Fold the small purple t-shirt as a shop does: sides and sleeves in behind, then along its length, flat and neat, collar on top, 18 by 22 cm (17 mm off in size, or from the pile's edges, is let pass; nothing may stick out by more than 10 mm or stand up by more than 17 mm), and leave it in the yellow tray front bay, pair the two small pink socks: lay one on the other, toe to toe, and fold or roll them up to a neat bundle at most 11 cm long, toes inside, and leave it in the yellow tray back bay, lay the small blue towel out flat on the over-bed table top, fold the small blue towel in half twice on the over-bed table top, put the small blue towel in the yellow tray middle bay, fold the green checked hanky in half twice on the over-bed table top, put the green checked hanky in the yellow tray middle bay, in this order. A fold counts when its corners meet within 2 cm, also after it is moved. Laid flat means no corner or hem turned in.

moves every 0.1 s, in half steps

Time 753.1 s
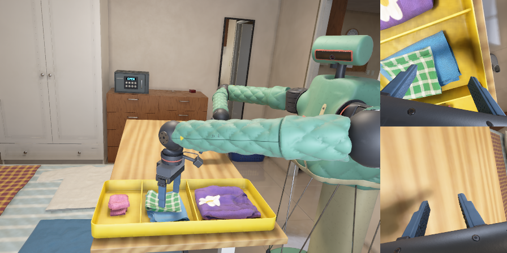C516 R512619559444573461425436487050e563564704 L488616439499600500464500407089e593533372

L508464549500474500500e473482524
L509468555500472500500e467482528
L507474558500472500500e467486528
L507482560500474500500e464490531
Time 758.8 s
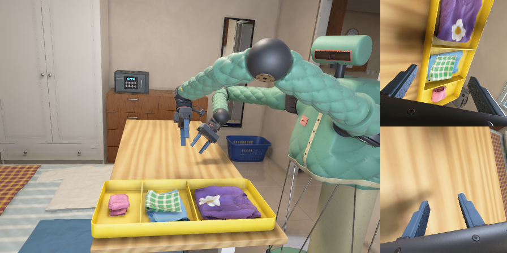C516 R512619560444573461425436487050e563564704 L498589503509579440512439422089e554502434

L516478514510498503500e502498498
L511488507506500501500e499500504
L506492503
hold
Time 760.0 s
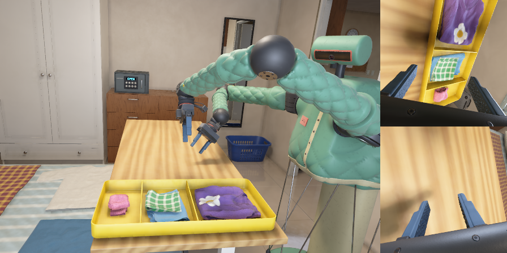C516 R512619560444573461425436487050e563564704 L500587505509582443513442419089e556500432

done
